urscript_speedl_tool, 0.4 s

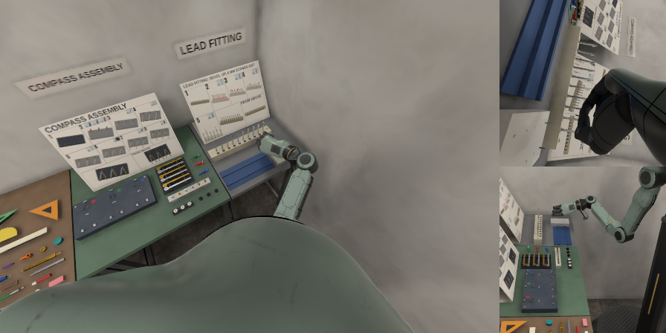R 83 647 591, -4 43 90, -98 -19 4, 0, tips 22 49 128, 25 63 130, 8 52 82, -13 50 72. Base. Head 14 56. Camera 1531, 0 83 56, 100 0 0

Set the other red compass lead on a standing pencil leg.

speedl(in_tool([-0.002, 0.225, -0.043, 0.04, 0.24, 0.03]), a=5)
rq_move(254)
set_thumb([0.000, 0.000, 0.000])
set_index([0.000, 0.000, 0.000])
set_middle([0.000, 0.000, 0.000])
set_ring([0.000, 0.000, 0.000])
set_base([0.000, 0.000, 0.000])
set_head([0.00, 0.00])
